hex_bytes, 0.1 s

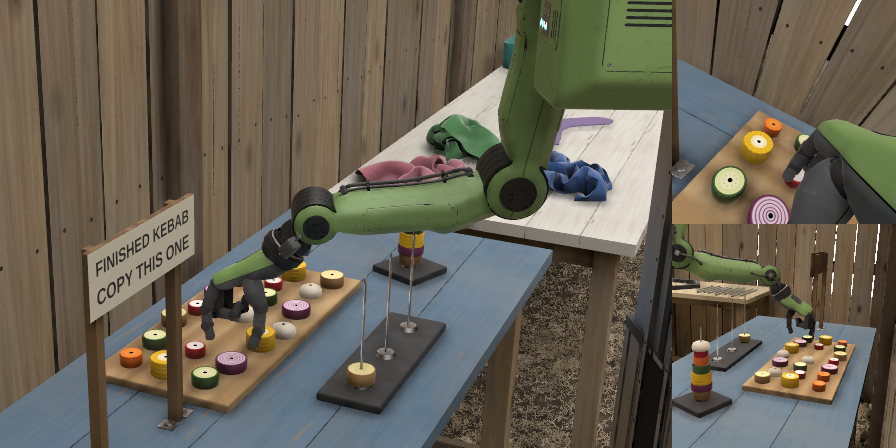R -129 735 1491, -7 98 -19, -94 0 35, 36, tips 15 12 125, 15 81 125, 6 43 74, -10 40 66. Base. Camera 802, 1 35 94, 100 -3 0

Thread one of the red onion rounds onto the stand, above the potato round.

7F88008258008008009FF800800800800800800800800800800800800800800800
